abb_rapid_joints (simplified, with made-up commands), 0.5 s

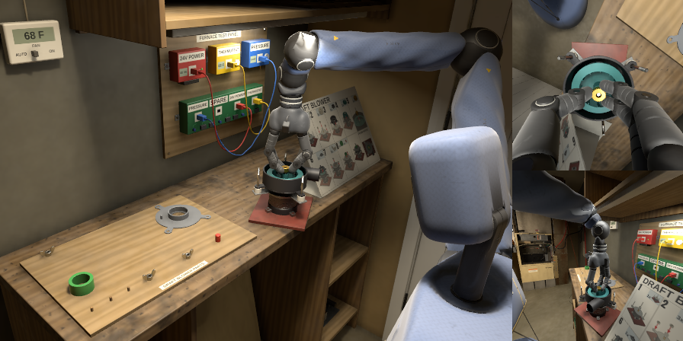R joints 156 42 -133 111 -84 44 116, 626 -334 149, -1 1 -100, 90 44 0, 11, tips 0 -19 175, 15 12 177, -15 17 177. Torso joints 359. Base. Camera -30 583 654, 58 -70 -42, -76 -65 4
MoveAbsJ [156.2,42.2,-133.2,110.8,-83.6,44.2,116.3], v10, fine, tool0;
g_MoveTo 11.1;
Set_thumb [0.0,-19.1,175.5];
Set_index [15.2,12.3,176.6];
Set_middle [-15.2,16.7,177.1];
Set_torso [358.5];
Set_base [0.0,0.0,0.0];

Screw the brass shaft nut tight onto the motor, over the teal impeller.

MoveAbsJ [155.9,42.5,-132.5,110.9,-84.0,43.8,157.8], v10, fine, tool0;
g_MoveTo 0.0;
Set_thumb [0.0,-10.5,172.3];
Set_index [15.2,6.5,174.3];
Set_middle [-15.2,11.6,175.3];
Set_base [-0.1,-0.1,0.0];
